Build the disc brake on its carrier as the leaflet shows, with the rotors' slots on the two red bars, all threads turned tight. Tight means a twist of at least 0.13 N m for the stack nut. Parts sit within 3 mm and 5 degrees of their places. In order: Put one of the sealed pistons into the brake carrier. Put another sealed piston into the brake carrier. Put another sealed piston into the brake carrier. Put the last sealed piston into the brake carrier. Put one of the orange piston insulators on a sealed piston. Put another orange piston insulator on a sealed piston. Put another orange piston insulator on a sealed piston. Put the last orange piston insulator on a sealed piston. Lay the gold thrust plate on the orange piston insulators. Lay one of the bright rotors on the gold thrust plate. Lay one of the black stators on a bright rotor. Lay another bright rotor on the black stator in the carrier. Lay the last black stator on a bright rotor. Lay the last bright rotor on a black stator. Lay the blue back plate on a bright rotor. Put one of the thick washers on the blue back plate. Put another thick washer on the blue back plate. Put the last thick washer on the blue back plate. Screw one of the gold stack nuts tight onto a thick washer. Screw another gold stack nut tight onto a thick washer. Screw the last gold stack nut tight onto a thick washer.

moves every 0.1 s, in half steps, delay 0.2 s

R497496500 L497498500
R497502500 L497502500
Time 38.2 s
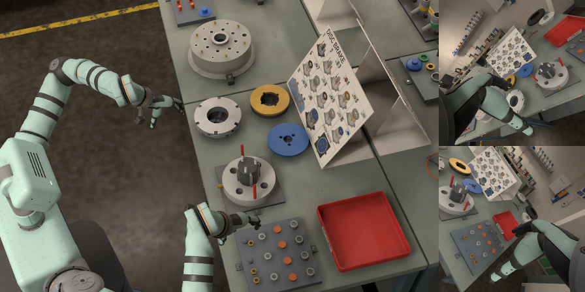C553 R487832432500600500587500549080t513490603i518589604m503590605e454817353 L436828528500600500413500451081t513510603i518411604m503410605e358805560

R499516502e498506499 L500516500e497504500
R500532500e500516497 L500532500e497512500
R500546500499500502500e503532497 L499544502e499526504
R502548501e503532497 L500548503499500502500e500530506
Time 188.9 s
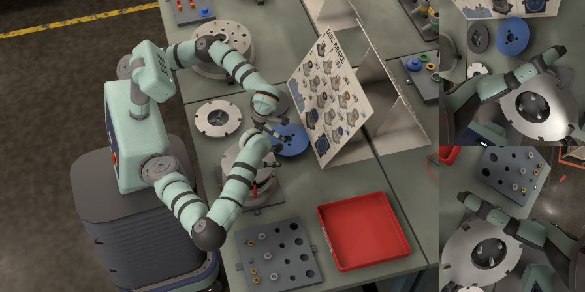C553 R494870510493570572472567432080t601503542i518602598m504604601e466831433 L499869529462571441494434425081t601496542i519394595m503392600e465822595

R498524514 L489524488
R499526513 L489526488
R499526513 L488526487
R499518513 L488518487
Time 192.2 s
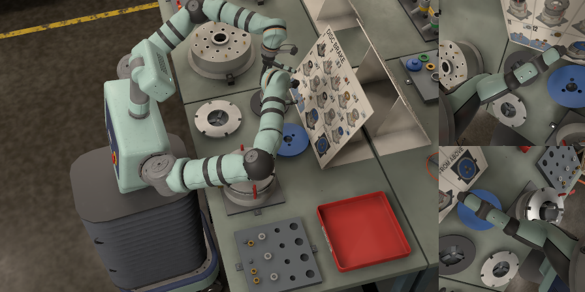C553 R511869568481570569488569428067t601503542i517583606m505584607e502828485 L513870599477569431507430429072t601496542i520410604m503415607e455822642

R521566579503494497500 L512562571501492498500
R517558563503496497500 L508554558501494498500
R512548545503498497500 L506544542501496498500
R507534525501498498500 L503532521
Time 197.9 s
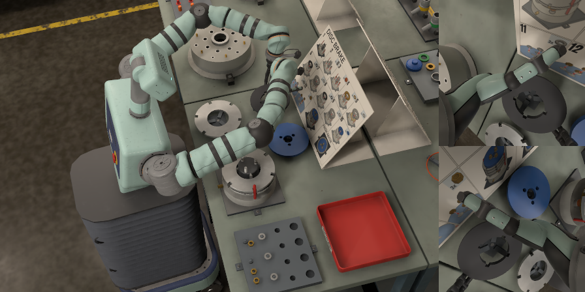C553 R519892600477571566495567426080t601503542i519602598m504603602e502841520 L518892615483571432512433427081t601496542i518400599m503399602e456834649

R474438432506504500500 L478440404493506502500
R472440425506504500500 L476440397493506499500
R472442423507506501500 L474442393493506499500
R470442421507506501500 L474444393493508502500
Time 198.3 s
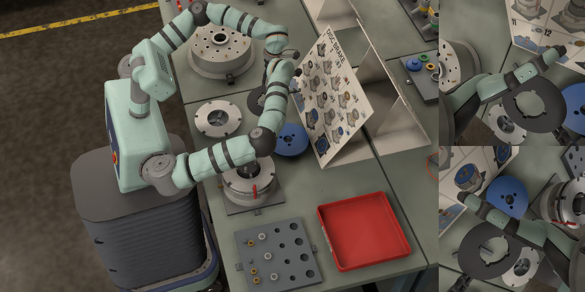C553 R515880586479571567492567426080t601503542i519602598m504603602e504832504 L515880602480571433511433426081t601496542i518400599m503398602e457827644

R470444421506504500500 L474446393493508502500m500517505
R470452421504504501500 L473454391492506501500
R470462421504506501500 L473462391492506501500
R470472418506506500500 L471472390493506502500
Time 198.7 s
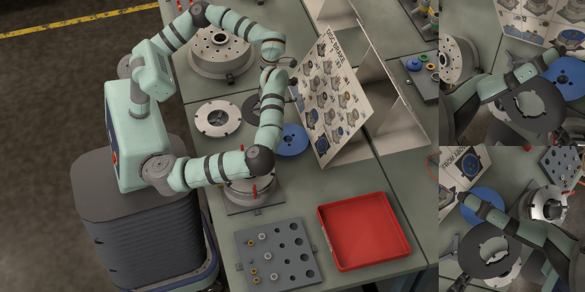C553 R510869566483571568489568427080t601503542i519602598m504604602e501826484 L510868582477572434507434426081t601496542i518400599m503398602e459820634

R471482414506506500500e463500412 L469482386493506502500
R471490411506506500500e455506408 L469490383493508499500
R468494411506506500500e450512411 L468494385492508501500
R470496413506506500500e442512418 L468496387492506501500
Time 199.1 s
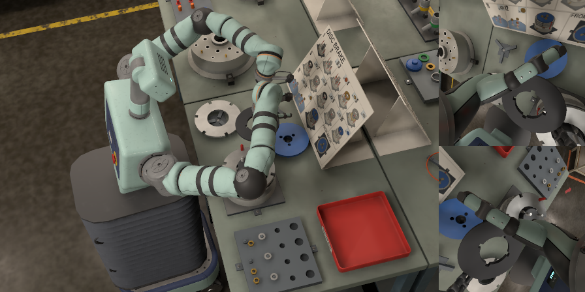C553 R504863546486571569485567428080t601503542i519602598m504604602e493824463 L505863561474572435504434425081t601496542i518400599m503398602e462818622

R470496418506506500500 L468498390492506501500
R475494431506506500500 L472496404493506502500
R481496446 L475496420493504502500
R485498468503502500500 L480498440492502501500
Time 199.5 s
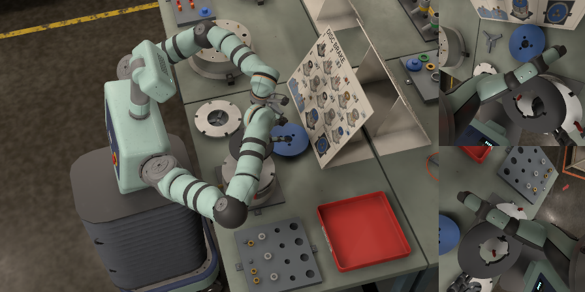C553 R498863524489570570481568429080t601503542i519602598m504604602e479827444 L500863539471571436499433425081t601496542i518400599m503398602e464819606

R489496485 L486496458492502501500
R494496500 L488496474
hold
hold
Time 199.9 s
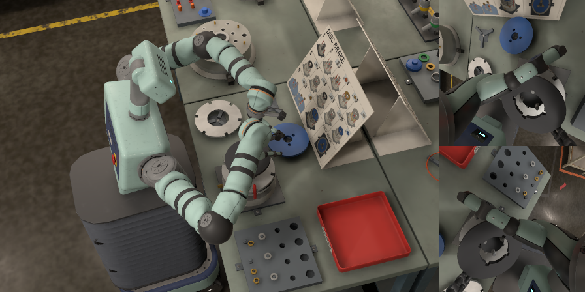C553 R494863513490571570479567429080t601503542i519602598m504604602e471829436 L497863527469571437498433425081t601496542i518400599m503398602e464819596

hold
hold
R498504514507500498500 L491506489
R500516516507500501500 L492518491493498502500
R504528517507498501500 L494528492493498505500
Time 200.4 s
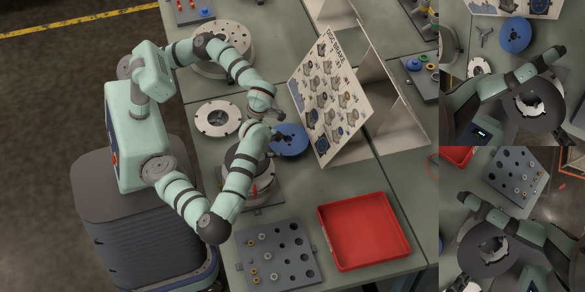C553 R494863512490571569479567429080t601503542i519602598m504604602e470829436 L497863527469571437497433426081t601496542i518399599m503397602e464819595

R504534517507498501500 L494534492493498508500
R501530517 L492532491
R498522514506500500500 L492524488
R497520513 L489522488
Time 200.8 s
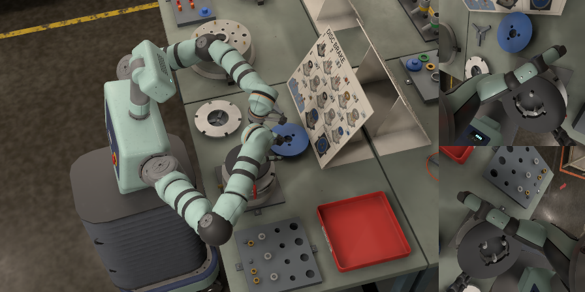C553 R495869513488571570478567429080t601503542i519602598m504604602e471830436 L498869528468571437500433425081t601496542i518399599m503397602e466823597

R497522513 L489522488
R499518513 L492518488
R499514513 L492514488
hold
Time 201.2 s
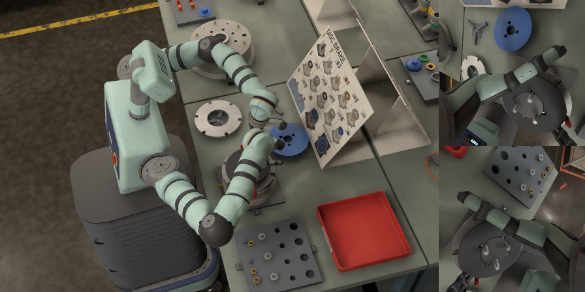C553 R495875513487571570478566429080t601503542i519603598m504604602e471832435 L498875528468570437500433425081t601496542i519399599m503397602e467826598

hold
hold
hold
hold
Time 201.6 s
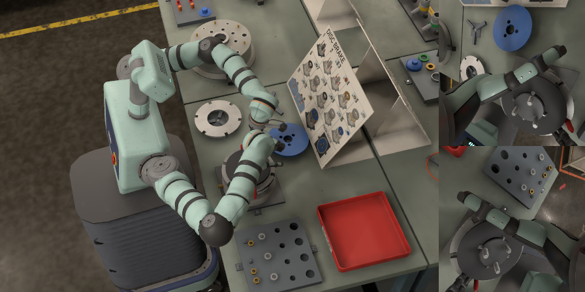C553 R495877513487571569478566428080t601503542i519601598m503602602e472832436 L497877528468571437500434425081t601496542i519400599m503399602e468827598

hold
hold
hold
R498502511 L492502491
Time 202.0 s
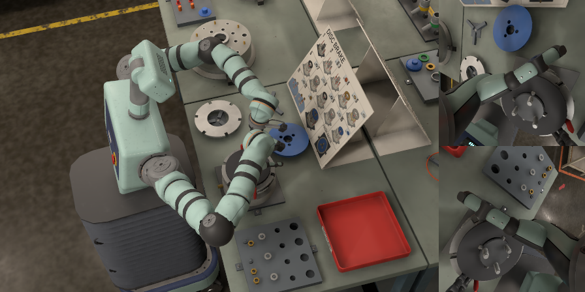C553 R495877513487572568478565427080t601503542i519601598m503602602e472832436 L498877528468571438500434425081t601496542i518400599m503399602e468827598

R498502506 L494502495
R494500498510500495500 L495500503491498498500
R494496489 L495494512
R493484483508502494500i500489505 L494482519493500499500m500511503
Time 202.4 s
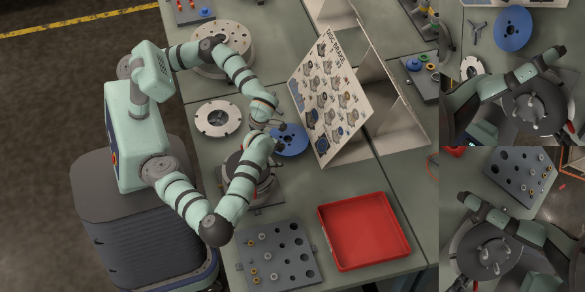C553 R495877512487571569478566428080t601503542i519600599m503601603e471832435 L498877529468571437500434425081t601496542i518402600m503401603e468827598

R491468479i500492503 L496466526494500498500m500509502
R488454487i500494502m500493501 L494454532i500506502m500506501
R486448501501498498500m500497501 L491448537
R485450527 L485448551499498502500
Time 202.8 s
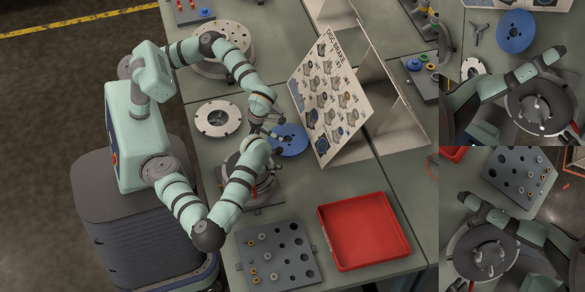C553 R494874508490570571480569430070t601503542i519587605m504586607e465832432 L498874533470570435499432427070t601496542i519415606m503414607e467825604

R479456551500496500500 L478456565500496500500
R471470576500494500500e551474542 L467470583500496500500
R465482592 L460484598500496500500
R462492599502496501500 L456492608500496500500
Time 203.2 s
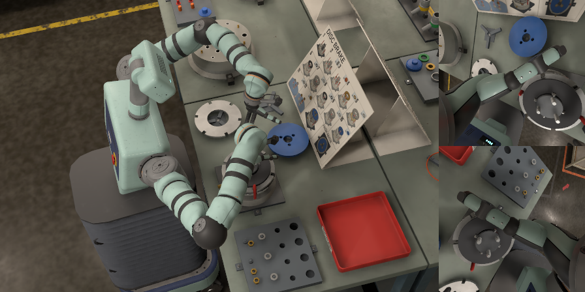C553 R491864513489570571482569430067t601503542i519583606m504583608e469830435 L495863543471569434500431427067t601496542i519417606m503417607e463818615

R462498602502494501500 L454498611502496501500
R463506600503494500500 L456506608502496501500
R464516596503494500500e556486591 L458516604502494501500
R467528590502494501500 L459528599
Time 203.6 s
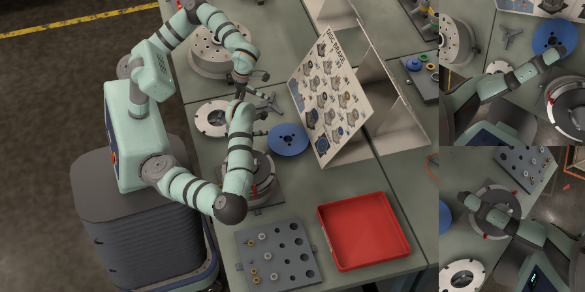C553 R484862534486570570484568429067t601503542i519583606m504583608e483824450 L486861566474569433502431428067t601496542i519417606m503417607e455817638

R468542586502494501500 L460542595502496501500
R469558582503496500500 L462558589502496501500
R471568576501496498500 L465568583502496501500
R475572568 L468570576
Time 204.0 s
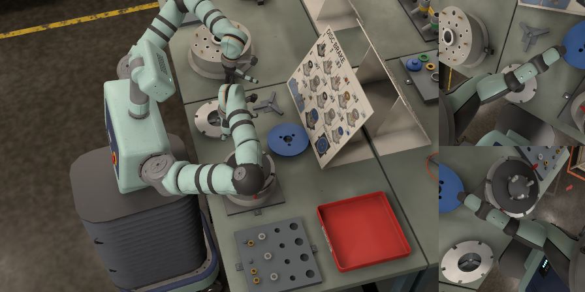C553 R477868554483570570488569428067t601503542i519583606m504583608e495823470 L478868588477569431506431428067t601496542i519417606m503417607e441821657

R477570560503498500500 L472570566502498501500
R481562547503496500500 L477560551502496501500e464520527
R485550532 L483548535e474512517
R493536518 L489532519e489512509
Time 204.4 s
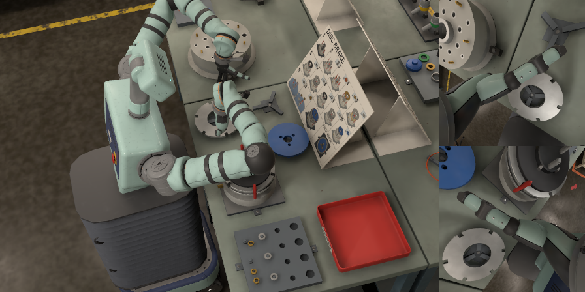C553 R471884570481570569490569428067t601503542i519583606m504583608e503829489 L472884605479569431508430429067t601496542i519417606m503417607e430829669

R496522507 L493520508e499510504
L497508500e504508501
hold
hold
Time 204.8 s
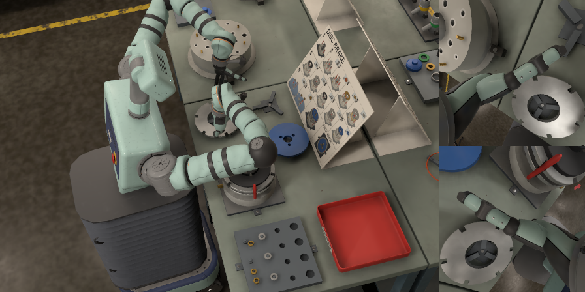C553 R469893576480569569491569428067t601503542i519583606m504583608e504833497 L469892611479569431509431428067t601496542i519417606m503417607e425831672

hold
hold
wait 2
Li499494498m500493498
Li499492497m500491498
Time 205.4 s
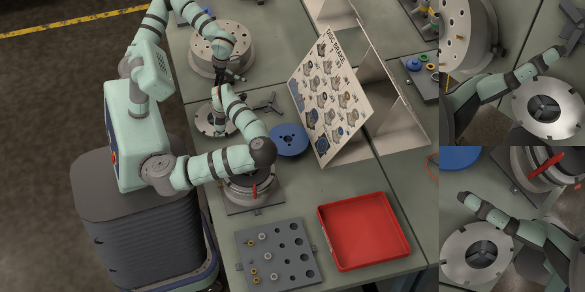C553 R469893576480569569491569428067t601503542i519583606m504583608e504833497 L469893611479569431509431428067t601496542i519417606m503417607e426832672

Li499492497
hold
hold
hold
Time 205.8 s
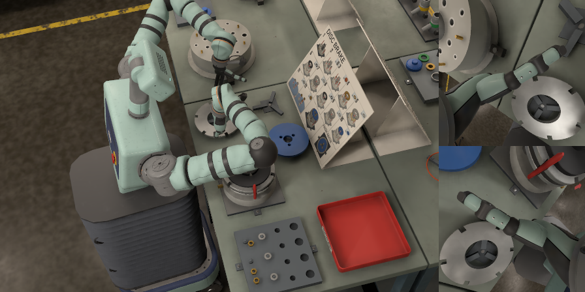C553 R469893576480569569491569428067t601503542i519583606m504583608e504833497 L469893611479569431509431428074t601496542i518412605m503409605e426832672

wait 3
Ri499506498m500507498
Ri499508497m500508497
Rm500508497
Ri500505498
hold
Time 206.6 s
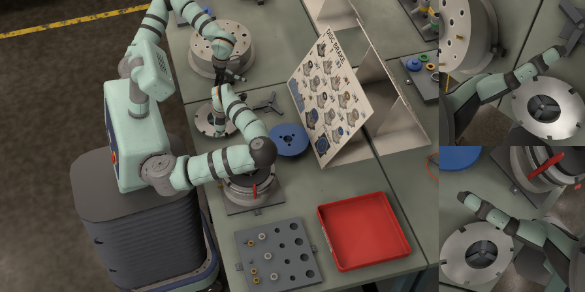C553 R469893576480569569491569428072t601503542i518587605m504589606e504833497 L469893611479569431509431428075t601496542i518411604m503408605e426832672

hold
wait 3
R498510499 L500510494
R499524502 L498522490
R500532503i500503499 L499530489
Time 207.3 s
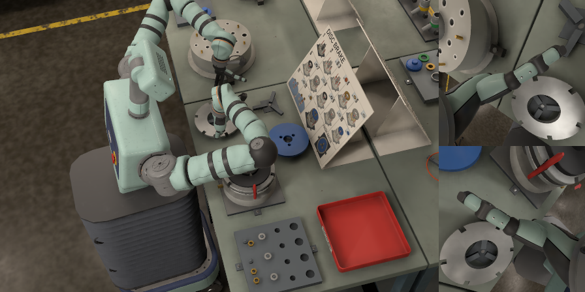C553 R469893576480569569491569428074t601503542i518588604m504592605e504833497 L469893611479569431509431428075t601496542i518410604m503408605e426832672

R499532504 L499532489
R498520506 L498522487
R496508507500500500500 L498508487
R498500511 L498498485
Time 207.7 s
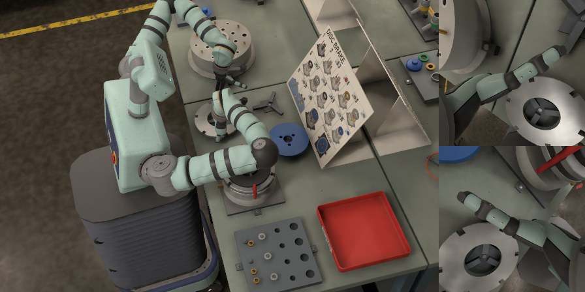C553 R470900577480569569491569428076t601503542i518591604m504593605e505837499 L470900609479569431509431428075t601496542i518410604m503408605e428835672

R498496517 L497496479
R499494520 L498494475i501499500
R499494523i500494502m500496502 L500494473i501503501m501504500
R499496523i500488505m499489504 L498496475i501509504m502511502
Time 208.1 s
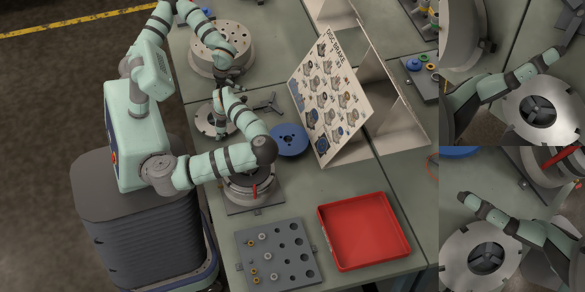C553 R469901580480570569490568428080t601503542i518596601m504597603e505838502 L469900606479570431509432428080t601496542i518404601m503403604e431835671

R499496520i500484507m500486505 L497498479i501514506m502516504
Ri500483507m500484505 L497498482i501515507
hold
R498498514
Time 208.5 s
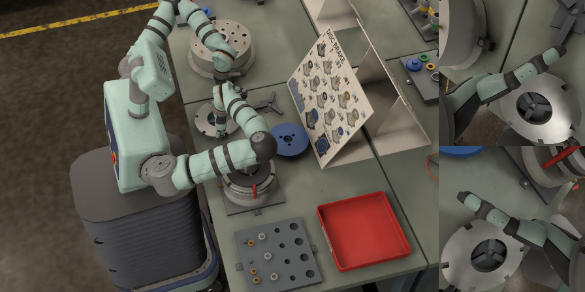C553 R469900582480572567491567426080t601503542i518602598m503603602e505837505 L469900603479571433509433426081t601496542i518397597m503396600e433835670

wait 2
R498494514 L498498485
R498490514 L498494485
R499482513 L498484485
R499472510 L496472483
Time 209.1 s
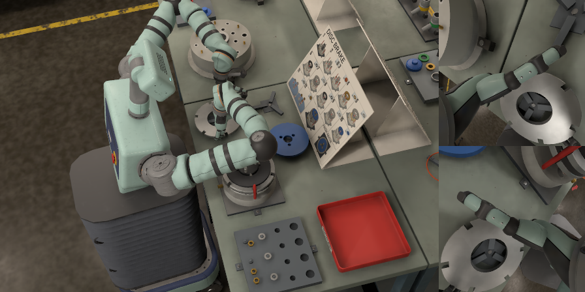C553 R469900582480572566491566426080t601503542i518602598m503604601e505837506 L470900603479571433509433426081t601496542i518397597m503396600e434835670

R500456506 L498458477
R501442498 L501444469
R505432485508502499500e492464467 L506434457494502500500
R512426474 L512428447
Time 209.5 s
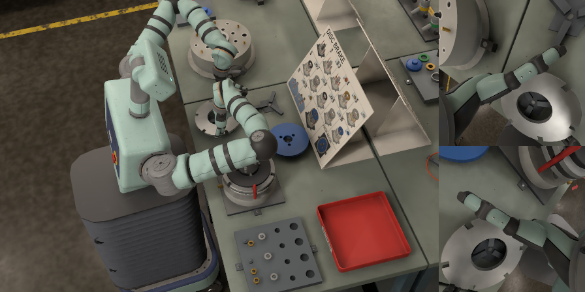C553 R470895582480571567491567426080t601503542i518603597m503605601e504835504 L470895603479571433509433426081t601496542i519397597m504395600e433833669

R519422460506504500500 L518424434494504500500
R521420449506504500500 L521422421e545466452
R523424443508504499500 L524426415494504500500e547464443
R524430439508506499500 L525432410493506499500
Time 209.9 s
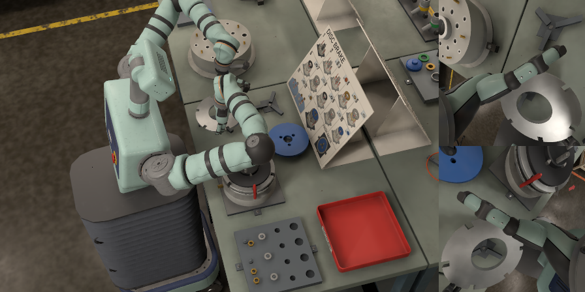C553 R472881574481572567489567426080t601503542i518603597m503605601e502826493 L473880595478571433508433426081t601496542i519397597m504395600e438826663

R525442434506506500500 L526444406493506499500
R526456430506506500500 L527456402
R529472424507506498500 L531472397494504500500
R531484418507506498500 L534484391493506499500
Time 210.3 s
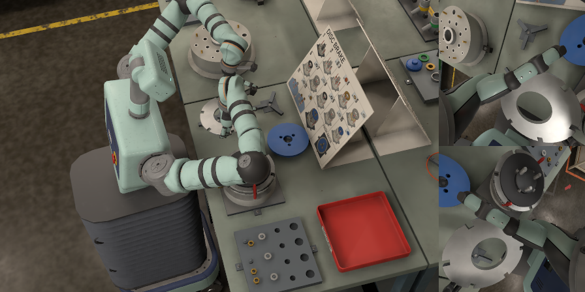C553 R478867558483571568486567427080t601503542i518603597m503605601e496821474 L479867579475571434505433426081t601496542i519396597m504395600e448818649

R532492414506506500500 L532490387493506499500
R532494414504506498500 L532494387493506499500
R531494416505506497500 L531496389493504499500
R531494421505506497500 L528496395493504499500
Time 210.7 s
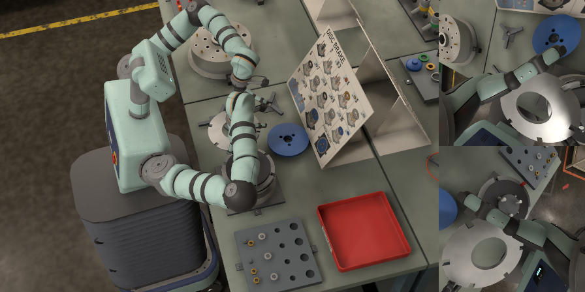C553 R485864537486571569483567428080t601503542i518604597m503605601e486824453 L487863558472571436502434425081t601496542i519396597m504395600e458816630

R527494433504506498500 L522496408493504499500
R521496449 L517496422492504501500
R513496469504502498500 L510494443
R509494487 L502494462
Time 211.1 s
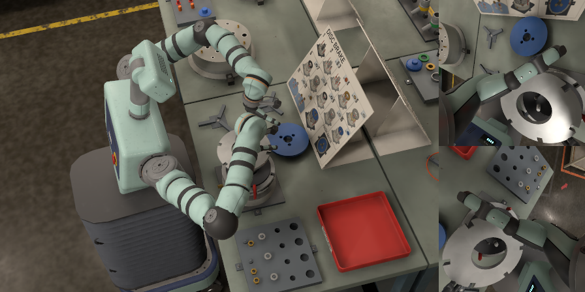C553 R492863517489570570480568429080t601503542i518604597m503605601e473828438 L495863538470572437499434425081t601496542i519396597m504395600e464818608

R502494501505502497500 L494496476493500499500
L492496485
hold
hold
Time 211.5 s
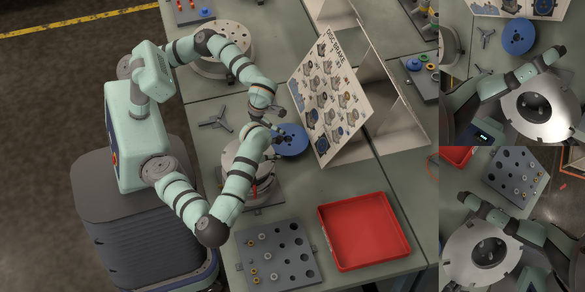C553 R494863510490570570479568429080t601503542i518604597m503605601e468830434 L498863531469571437498433425081t601496542i519396597m504394600e464819599

hold
R499504513 L491502486
R498512511 L489510485493498502500
R498518511506498500500 L488520487495498503500
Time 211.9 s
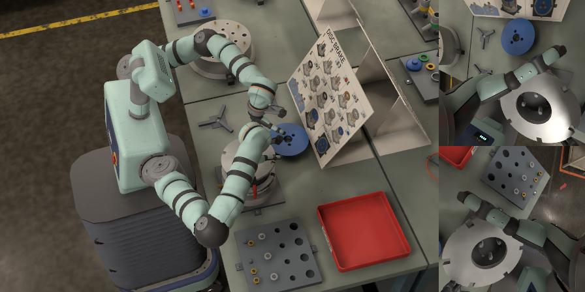C553 R494864510490571570479568429080t601503542i518604597m503605601e468830434 L498864531469571437497433426081t601496542i519396597m504394600e464819599

R498522511 L488524487495498503500
R498522511 L489522485
R497518513 L489518488
R498516514506500500500 L489516488
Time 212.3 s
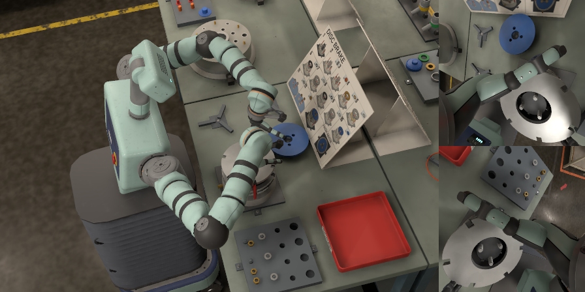C553 R494869510489570570479567429080t601503542i518604597m503606601e468831434 L498869530469571437499433425081t601496542i520396597m504394600e466822600

R498516514 L489516488
R497512513 L489514488
R497508513 L492508488
hold
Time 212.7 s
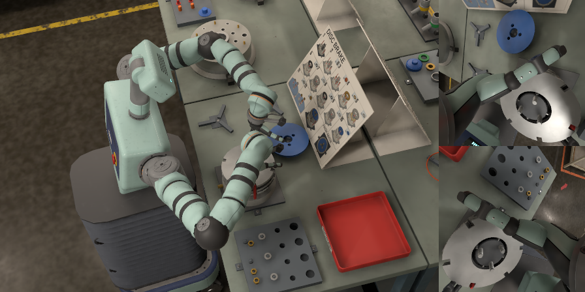C553 R494874510488570570479567429080t601503542i518604597m503606601e468832433 L497874530469571437499433425081t601496542i519396597m504394600e467824601

hold
hold
hold
R499496513
hold
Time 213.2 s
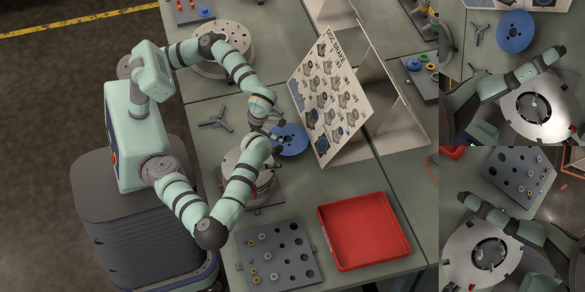C553 R494875510488571570479567429080t601503542i518604597m503605601e468832433 L498875530469571437499434425081t601496542i519396597m504394600e467825601

hold
R498496509 L492498491
R496496505 L493498496
R495494496507500495500 L493496505
R494492489 L494494513
R492482482 L496484520493500499500
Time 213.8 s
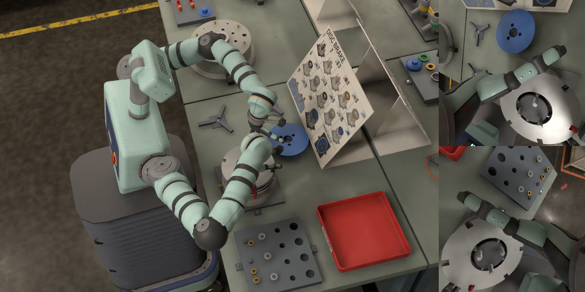C553 R494875509488570570479567429080t601503542i518602598m503603602e467832433 L498875531469571437499434425081t601496542i519398598m504396601e467825601

R493472478i500488505m500489503 L498472527i500510504m501512503
R499462486501500498500i500492503m500493502 L504462532497498500500m501505501
R510456498498498499500 L511458536500496500500i501503501m501503500
R527456521500492500500 L520456541500494500500m500502500
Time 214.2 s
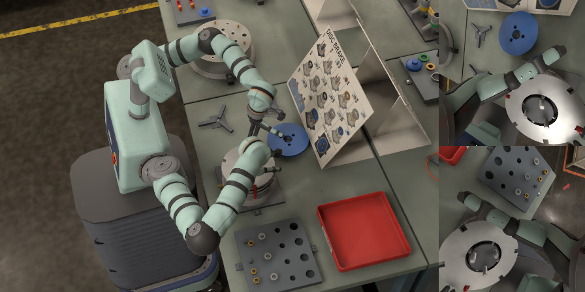C553 R493872505489569571481569430071t601503542i518587605m503588607e462832430 L498872535470570435499431427072t601496542i519411604m505412605e467824607

R543462545500488500500e562484541 L528460551500490500500
R560472568500486500500e579480561 L538472563500486500500
R570484584501484498500e588482579 L546484572498482499500
R575494594501482498500 L551494576498482499500
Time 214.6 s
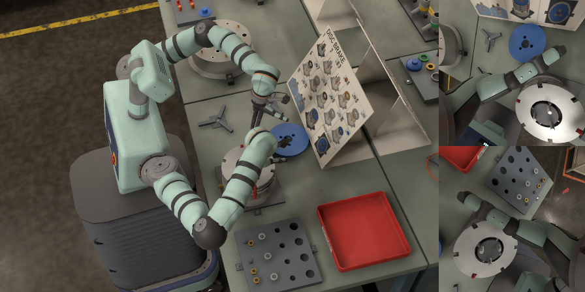C553 R499863509486569571484569429069t601503542i518584606m503585607e470830435 L502863544473570434503432427070t601496542i520414605m505415606e464820611

R576500595501482498500 L551500576500482500500
R571514589501484498500 L549514572501482498500
R564530579500486497500 L544528562501484498500
R556548570501488496500 L538546554501486498500
